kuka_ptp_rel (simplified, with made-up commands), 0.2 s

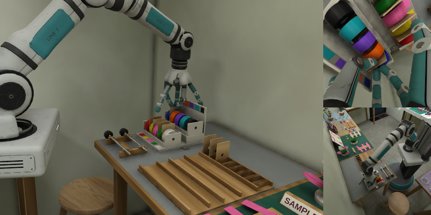R joints -32 37 80 5 61 -79, 588 350 114, -1 9 -100, -32 94 9, 13, tips 0 -15 147, 97 -32 140, 9 12 147, -9 11 147, -98 -32 141. Torso joints 593. Base. Camera 300 -808 448, 19 94 -28, 98 -18 4

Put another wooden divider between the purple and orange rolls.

PTP_REL {A1 -0.02, A2 -0.76, A3 -0.62, A4 -0.07, A5 1.38, A6 0.16}
GRIP(13.8)
SET_index({index_x 5.9, index_y -2.6, index_z -4.4})
SET_middle({middle_x -0.8, middle_y -1.0, middle_z -0.3})
SET_little({little_x -7.4, little_y -2.8, little_z -5.0})
